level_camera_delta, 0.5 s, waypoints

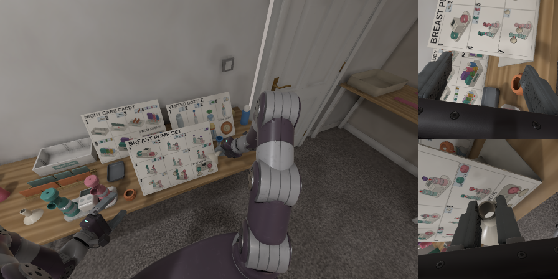R 53 635 541, -55 73 40, 72 66 -22, 23. L -366 651 275, 31 23 92, 12 95 -28, 93. Base. Camera 820, 0 71 70, 100 0 0

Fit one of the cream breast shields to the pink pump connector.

R395494427471504517494 L581495537517561451500 B500500500
